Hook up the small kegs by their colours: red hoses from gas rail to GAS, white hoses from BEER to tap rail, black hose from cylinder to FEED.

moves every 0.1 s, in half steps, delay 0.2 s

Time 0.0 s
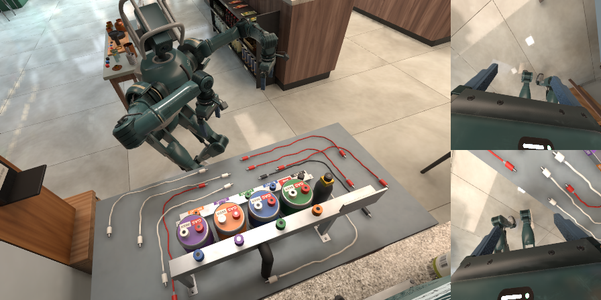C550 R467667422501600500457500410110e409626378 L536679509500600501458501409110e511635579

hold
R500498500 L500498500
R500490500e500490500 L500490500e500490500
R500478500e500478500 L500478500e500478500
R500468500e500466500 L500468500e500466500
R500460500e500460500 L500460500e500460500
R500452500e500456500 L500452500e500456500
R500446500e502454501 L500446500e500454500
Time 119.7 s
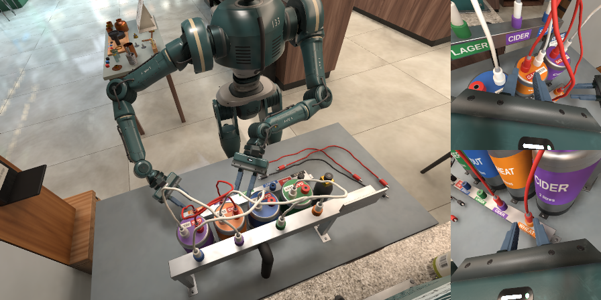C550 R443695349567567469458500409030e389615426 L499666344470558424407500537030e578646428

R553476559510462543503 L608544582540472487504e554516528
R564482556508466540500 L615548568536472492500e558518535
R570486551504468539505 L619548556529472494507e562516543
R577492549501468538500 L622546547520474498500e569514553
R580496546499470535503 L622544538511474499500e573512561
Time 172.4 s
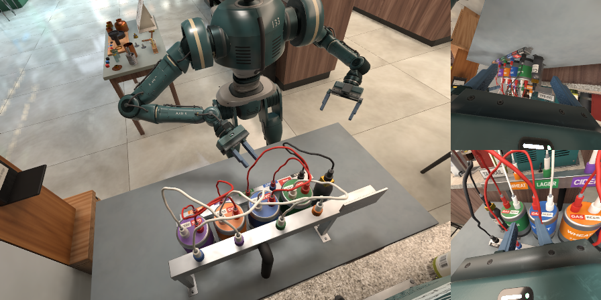C550 R499661366562545435428499431045e394621418 L599674434452562438579500438110e605640540

R378532529517474520526
R382530536512474516500
R386530544507474511524
R395534553505472506500e490446560
R409534557502474501521e493464548
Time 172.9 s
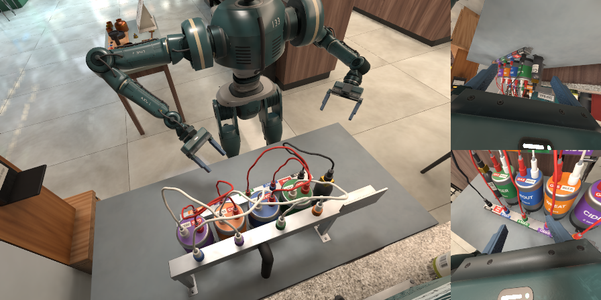C550 R468668375566561457446500416088e385588433 L599674434452562438579500438110e605640540

R436528551501482498500
R462522540500488500500
R486512525
R495504509
hold
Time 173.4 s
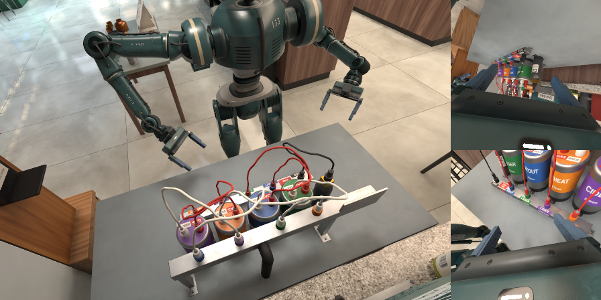C550 R453674386571562468459500409109e384582441 L599674434452562438579500438110e605640540

hold
hold
hold
hold
hold
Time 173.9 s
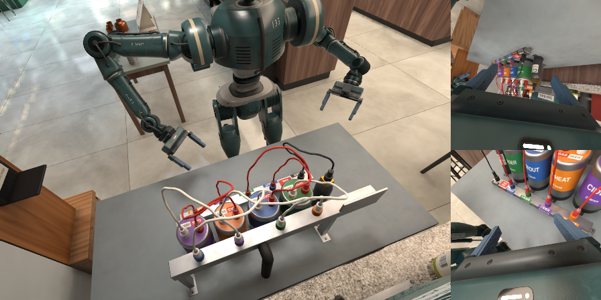C550 R453674387571562468459500409109e384582441 L599674434452562438579500438110e605640540

hold
hold
hold
hold
hold
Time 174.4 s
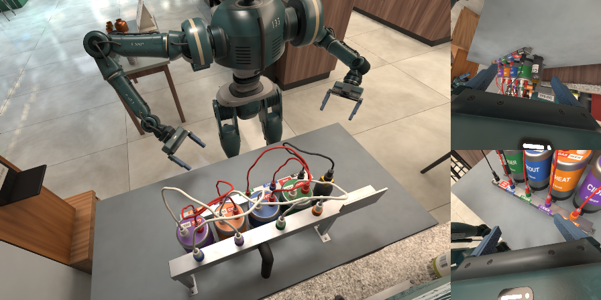C550 R453674386571562468459500409109e384582441 L599674434452562438579500438110e605640540

done
